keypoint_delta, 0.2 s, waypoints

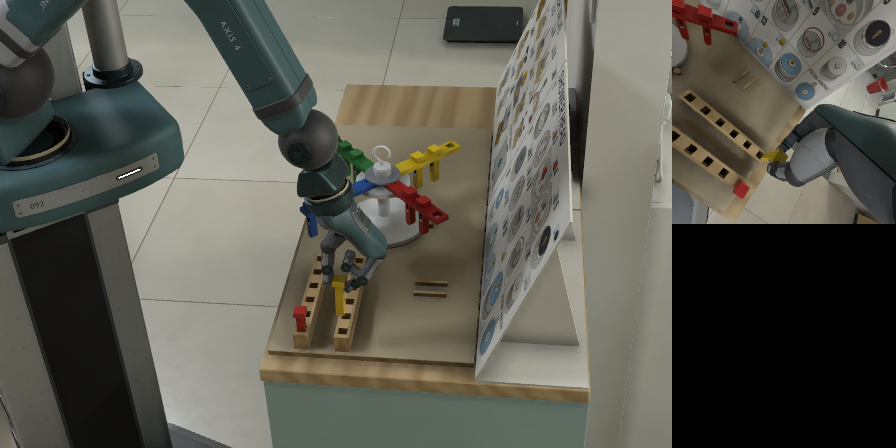R -52 930 1144, -38 92 3, 91 38 -16, 5, tips 15 31 124, 16 59 125, 7 44 64. Base. Camera 1061, -4 59 81, 100 6 0

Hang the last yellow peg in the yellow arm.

R511452521504502494495498498t501508497i501491497m500501498 B500500500
